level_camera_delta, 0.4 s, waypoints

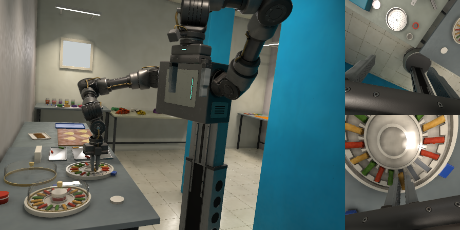R -341 460 1272, 0 100 1, 86 0 51, 11. L 42 23 739, 0 100 0, -66 0 75, 110. Base. Camera 509, 1 13 99, 100 -9 0

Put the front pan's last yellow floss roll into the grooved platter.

R500501498500501500499 L500500501 B500500500
